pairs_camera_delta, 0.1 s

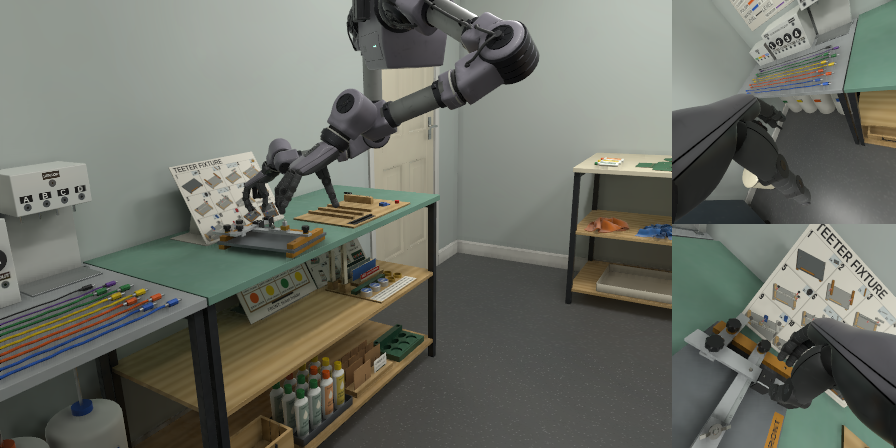R -275 -56 1901, 5 96 26, -89 -8 45, 37, tips 15 21 124, 23 73 125, 5 73 125, -11 40 66, -27 38 59. L -59 -42 1184, 4 97 26, 98 -8 15, 96, tips 15 12 123, 26 -105 124, 5 -106 125, -16 -106 122, -40 -102 103. Base. Camera 541, -4 -97 -26

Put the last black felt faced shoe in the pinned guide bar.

R: position x=-6 y=-4 z=+1 rotation rx=-0.7 ry=-6.5 rz=-0.8 grip=+1 thumb thumb_x=+0 thumb_y=-1 thumb_z=+0 index index_x=+0 index_y=-1 index_z=+0 middle middle_x=+0 middle_y=+1 middle_z=+0 ring ring_x=+0 ring_y=+0 ring_z=+0 little little_x=+0 little_y=+0 little_z=+0 | L: position x=+0 y=+0 z=+0
